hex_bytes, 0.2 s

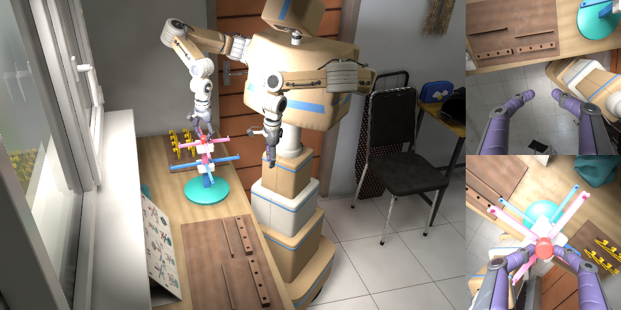R -127 882 1419, 0 100 -1, -75 0 66, 24, tips 0 -19 145, 0 22 146. L 130 828 1166, -1 100 0, -11 0 99, 27, tips 0 22 146, 0 -22 147. Base. Camera 1177, 0 57 82, 100 1 0

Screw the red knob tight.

8067FE7FF80180B6BFECF800800800800800800800800800800800800C80800800800800800800800800800
